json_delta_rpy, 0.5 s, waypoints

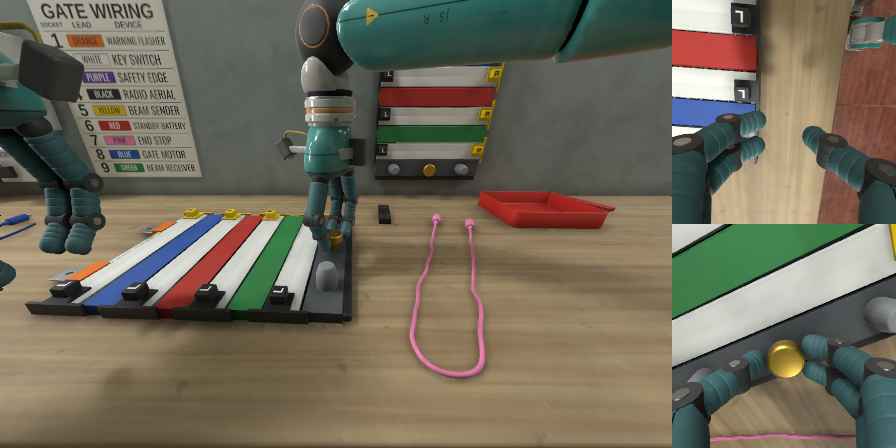R 515 5 901, 0 0 -100, 91 -41 0, 29, tips 0 -23 145, 12 22 147, -12 22 147. L 360 233 963, 0 0 -100, -100 2 0, 29, tips 0 24 145, 12 -22 146, -12 -23 146. Base. Head 0 24. Camera 200 0 1056, 91 0 -41, 0 -100 0

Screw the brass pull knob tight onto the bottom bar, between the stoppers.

{"right": {"position": {"x": -0.4, "y": -0.8, "z": -0.3}, "rotation": {"roll": 0.3, "pitch": 0.1, "yaw": 62.6}, "grip": 0.17, "thumb": {"thumb_x": 0.0, "thumb_y": 3.0, "thumb_z": 0.0}, "index": {"index_x": 0.0, "index_y": -6.2, "index_z": 0.0}, "middle": {"middle_x": 0.0, "middle_y": -3.0, "middle_z": 0.1}}, "left": {"position": {"x": 0.0, "y": 0.1, "z": 0.0}, "thumb": {"thumb_x": 0.0, "thumb_y": -0.1, "thumb_z": 0.0}, "index": {"index_x": 0.0, "index_y": 0.8, "index_z": -0.1}, "middle": {"middle_x": 0.0, "middle_y": -0.1, "middle_z": -0.1}}, "base": {"forward": 0.1, "left": 0.0, "turn_left": 0.0}, "head": {"pan": -0.2, "tilt": 0.0}}
